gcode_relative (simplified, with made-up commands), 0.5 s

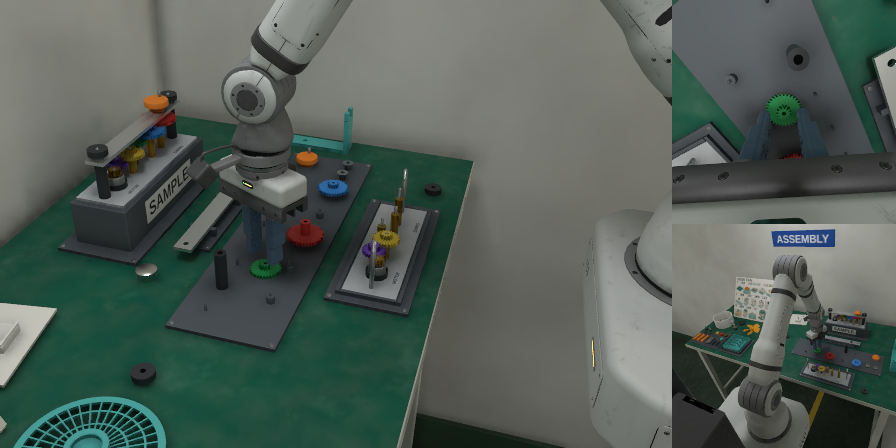R 573 -12 36, 0 0 -100, 89 -45 0, 27. Base. Camera 307 709 568, 19 -82 -54, -97 -25 3

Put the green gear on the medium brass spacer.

G91 G1 X-0.6 Y-0.4 Z-14.2
